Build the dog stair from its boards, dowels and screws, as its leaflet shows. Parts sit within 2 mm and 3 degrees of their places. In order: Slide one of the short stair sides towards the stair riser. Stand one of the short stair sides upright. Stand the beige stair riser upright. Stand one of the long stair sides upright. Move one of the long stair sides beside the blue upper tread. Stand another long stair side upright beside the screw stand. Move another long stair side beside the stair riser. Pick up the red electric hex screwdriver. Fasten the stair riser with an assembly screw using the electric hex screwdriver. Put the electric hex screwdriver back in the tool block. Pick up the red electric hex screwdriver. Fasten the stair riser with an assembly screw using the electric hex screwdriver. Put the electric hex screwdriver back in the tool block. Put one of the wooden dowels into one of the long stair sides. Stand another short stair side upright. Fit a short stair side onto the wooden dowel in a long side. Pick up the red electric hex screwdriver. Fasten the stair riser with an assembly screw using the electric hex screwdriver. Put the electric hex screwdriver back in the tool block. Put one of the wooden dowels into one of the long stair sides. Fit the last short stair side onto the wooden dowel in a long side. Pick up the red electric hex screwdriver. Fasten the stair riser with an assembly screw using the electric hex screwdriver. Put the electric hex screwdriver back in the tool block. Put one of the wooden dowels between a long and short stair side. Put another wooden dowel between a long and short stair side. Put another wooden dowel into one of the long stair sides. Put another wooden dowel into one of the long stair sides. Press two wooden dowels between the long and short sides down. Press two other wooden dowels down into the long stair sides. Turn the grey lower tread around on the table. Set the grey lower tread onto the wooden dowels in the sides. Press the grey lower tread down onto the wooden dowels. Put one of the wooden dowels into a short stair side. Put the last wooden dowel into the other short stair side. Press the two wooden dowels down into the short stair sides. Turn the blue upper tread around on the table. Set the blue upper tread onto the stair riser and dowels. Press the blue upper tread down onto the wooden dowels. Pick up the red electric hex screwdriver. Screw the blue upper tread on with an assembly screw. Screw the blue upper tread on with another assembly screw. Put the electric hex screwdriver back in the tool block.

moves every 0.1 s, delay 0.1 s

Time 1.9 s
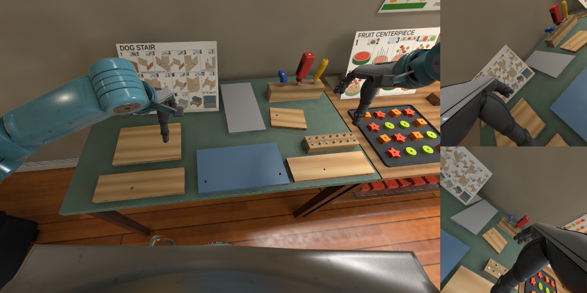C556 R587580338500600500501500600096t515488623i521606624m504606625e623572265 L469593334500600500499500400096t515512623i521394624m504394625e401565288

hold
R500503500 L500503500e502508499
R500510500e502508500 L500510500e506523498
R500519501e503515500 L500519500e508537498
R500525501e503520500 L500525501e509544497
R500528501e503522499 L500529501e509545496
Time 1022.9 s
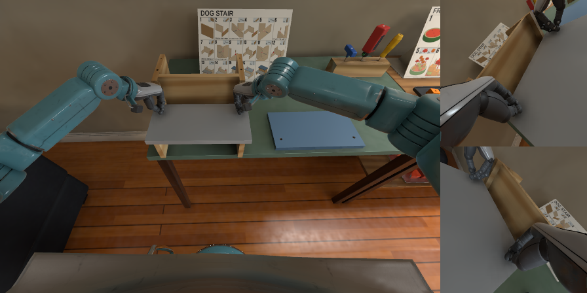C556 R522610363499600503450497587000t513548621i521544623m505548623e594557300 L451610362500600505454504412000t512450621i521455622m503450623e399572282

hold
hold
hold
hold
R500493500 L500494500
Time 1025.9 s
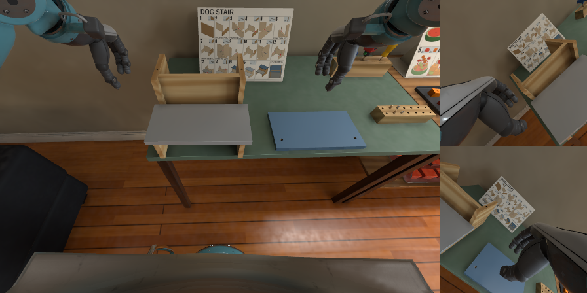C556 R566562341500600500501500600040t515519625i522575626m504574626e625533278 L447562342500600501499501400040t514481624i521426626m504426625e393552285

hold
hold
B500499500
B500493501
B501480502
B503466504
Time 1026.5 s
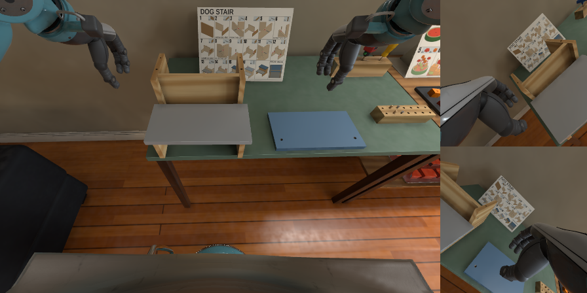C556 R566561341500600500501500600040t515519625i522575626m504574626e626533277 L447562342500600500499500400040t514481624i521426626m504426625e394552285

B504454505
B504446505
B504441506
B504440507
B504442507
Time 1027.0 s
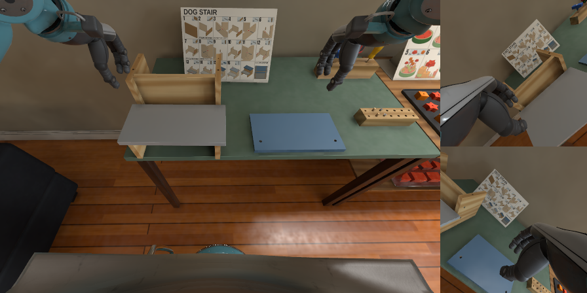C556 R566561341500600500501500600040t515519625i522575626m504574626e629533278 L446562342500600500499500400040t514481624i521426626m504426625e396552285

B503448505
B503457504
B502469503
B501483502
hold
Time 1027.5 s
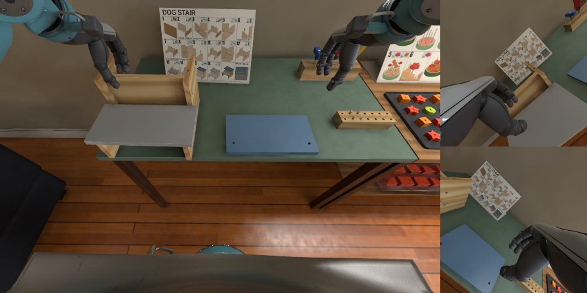C556 R566562341500600500501500600040t515519625i522575626m504574626e625533277 L446561342500600500499500400040t514481624i521426626m504426625e392552285

hold
hold
hold
hold
hold
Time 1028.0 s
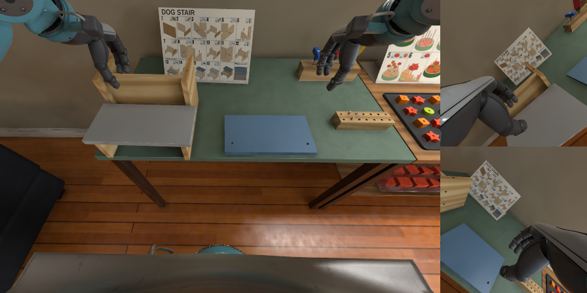C556 R566562341500600500501500600040t515519625i522575626m504574626e626533277 L446562342500600500499500400040t514481624i521426626m504426625e393552285

hold
Ri499501500
Rt500494501i498508501m500493497
Rt500483501i496519501m501475479
Rt500474499i495526498m502472463
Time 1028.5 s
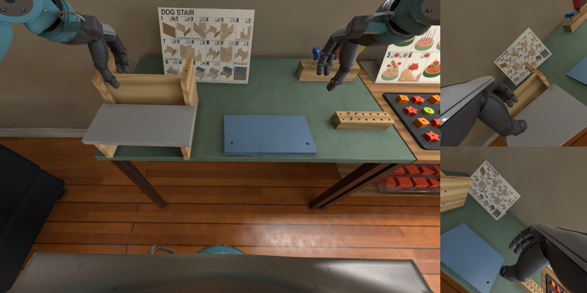C556 R566562341500600500501500600042t515518625i521577626m504573625e626533277 L446562342500600500499500400040t514481624i521426626m504426625e393552285

Rt501475497i496522496m502480458
Rm501493474
Rm500498486
Rm500499494
Rt500499500m500500496
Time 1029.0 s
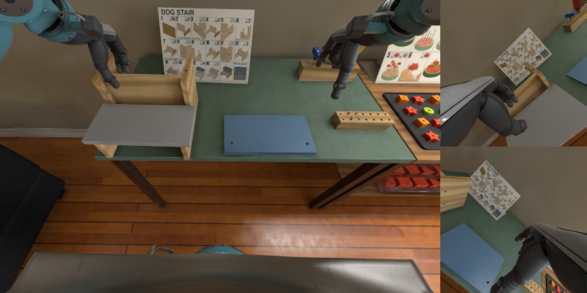C556 R566562341500600500501500600071t515489623i516605623m506544578e626533277 L446562342500600500499500400040t514481624i521426626m504426625e393552285

hold
R504503502500501500500t499511502i499489502
R513509506500504500500t500517502i500483502
R523516510500508500500t500515501i500483501
R532522514500511500500t500511500i500487500
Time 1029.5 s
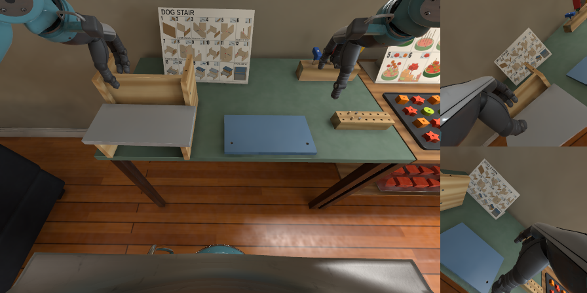C556 R568563342500600500503500600058t515497625i515596625m506544574e626534277 L446562342500600500499500400040t514481624i521426626m504426625e393552285

R537525516500512500500t500510499i500487500
R540527518500513500500t500513499i500487500
R541528518500514500500t500512500i500488500
R542528518501514500500t500511500i500488500
R542528518501513499500t500509500i500494500
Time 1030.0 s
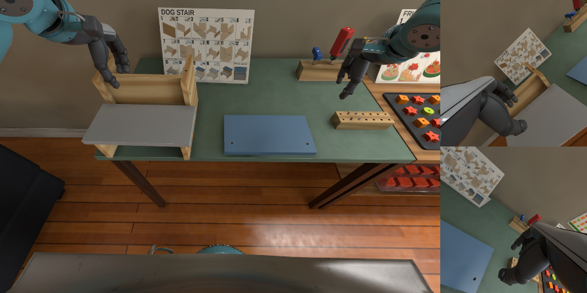C556 R587576350499600499525501597028t515516624i515574625m506544574e629539272 L446562342500600500499500400040t514481624i521426626m504426625e393552285

R541528518500513499500t500509500i500496500e500506499
R541529519500514500500t500499500i500498500e498505502
R541528519501514500500t500503499i500492498m500500498
R541528518501514499500t500502500i500498500m501500500
R541528518501514499500t500502500i500499500m500500501
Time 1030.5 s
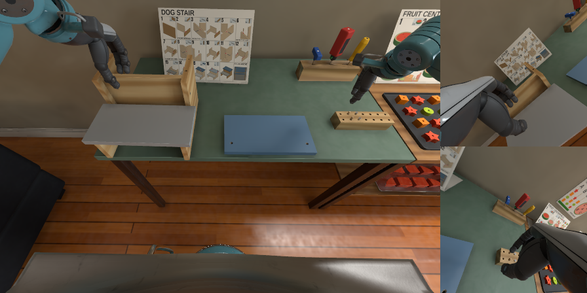C556 R609591360499600499548501588016t515524624i516566625m506543574e629543272 L446562342500600501499501400040t514481624i521426626m504426625e393552285

R540528519500513500500t500506499i500496499m500500499
R540529519500513500500t500502500i500501500m500500501
R535529517501512499500t500503500i500498500m499500500
R527531512501509499500t500498501i500503501m500500501
R517530508501506499500t500501500i500499500
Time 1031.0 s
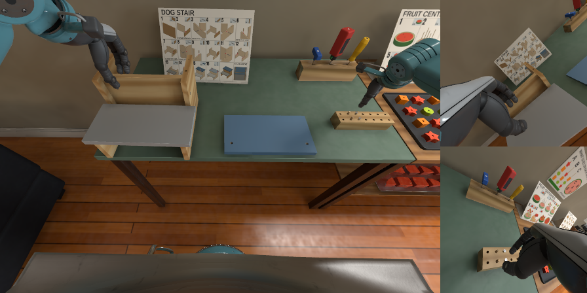C556 R630606369500600499567501574010t515529624i516564625m506543574e623549279 L446562342500600500499500400040t514481624i521426626m504426625e393552285

R507527504t500499500i499502500
R501521502
hold
R499503500
hold
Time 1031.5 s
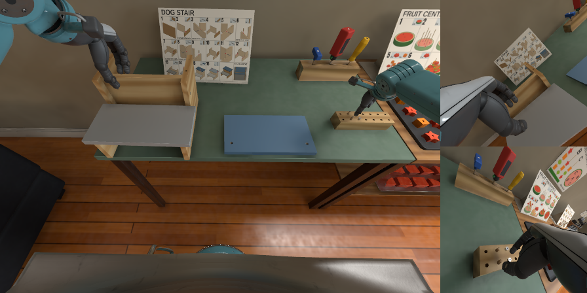C556 R634618371500600500571500570011t515528624i515565625m506543574e619554282 L446562342500600500499500400040t514481624i521426626m504426625e393552285

hold
R500506500
R501513500
R500516500500500501500
R500515501e496503504
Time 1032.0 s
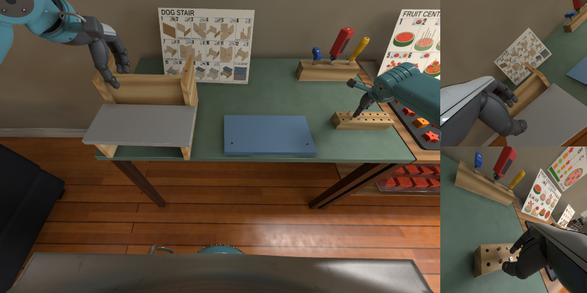C556 R634621371500600500571500570011t515528624i515565625m506543574e618556282 L446562342500600500499500400040t514481624i521426626m504426625e393552285

R500514500
R500512500
R500507500
hold
hold
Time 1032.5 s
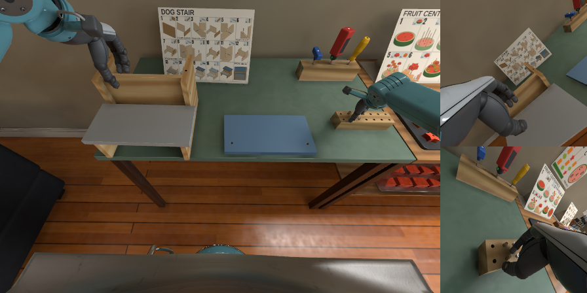C556 R634627371500600500571500570011t515528624i515565625m506543574e616557283 L446561342500600500499500400040t514481624i521426626m504426625e393552285

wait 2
Rt500504500i500496500
hold
Rt500504500
Rt500503500i501496500
Rt500503500
Rt500503500i501496500
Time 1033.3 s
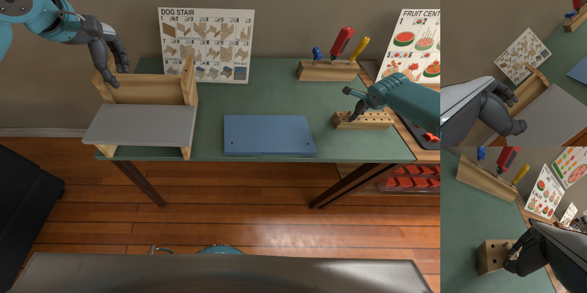C556 R634627371500600500571500570004t515533624i516560625m506543574e616557283 L446561342500600500499500400040t514481624i521426626m504426625e393552285

Rt500503500i500496500
Rt500503500i500496500
Rt500503500i500496500
Rt500499500i500499500
Rt500504498i501495498m500500499
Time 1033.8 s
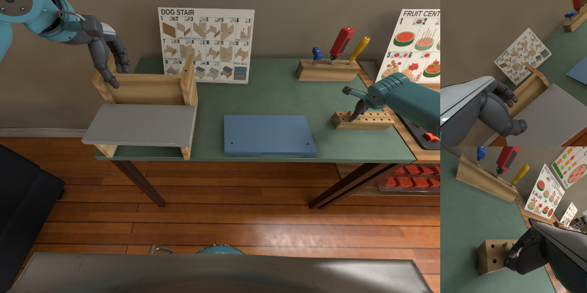C556 R634627371500600500571500570000t515536624i516556626m506543574e616557283 L446561342500600500499500400040t514481624i521426626m504426625e393552285

Rt501509497i502491496m500500497
Rt501513496i502489496
Rm500500497
Rm500500497
Ri502489496m500500497
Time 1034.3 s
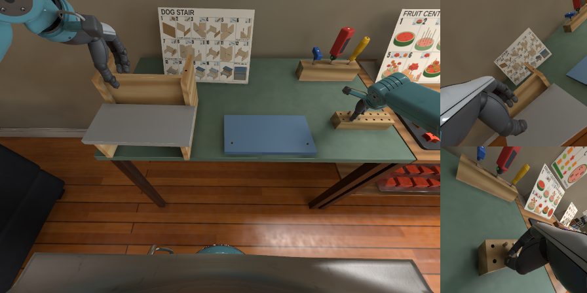C556 R634627371500600500571500570000t515538624i517555625m506544571e616557283 L446561342500600500499500400040t514481624i521426626m504426625e393552285

Rm500500497
Rm500500497
hold
R500499500i501488495m500500497
R500492500
